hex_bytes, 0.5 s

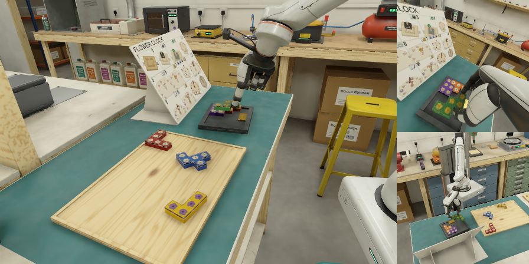R 119 331 833, -30 95 5, 21 2 98, 29, tips 21 32 176, 21 100 178, 9 64 89, -15 61 80, -31 59 72. Camera 424, -1 48 88, 100 3 0

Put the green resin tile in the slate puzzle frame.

660B198A37CE80B873E57800800800800800800800800800800800800800800800
